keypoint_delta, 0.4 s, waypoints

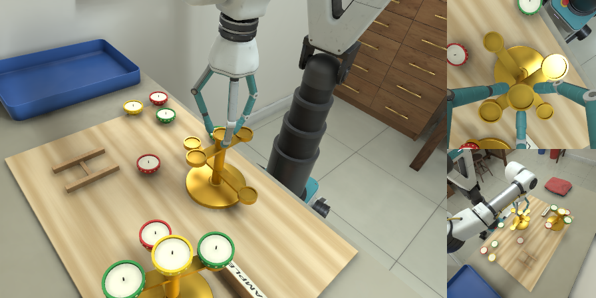R 44 407 496, 0 100 0, 91 0 -42, 40, tips 0 -27 199, 22 13 199, -23 13 199. Base. Camera 572, 7 67 74, 99 -11 0

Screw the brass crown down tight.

R500500501502500435498500560t500498500i503502500m498501500 B500500500
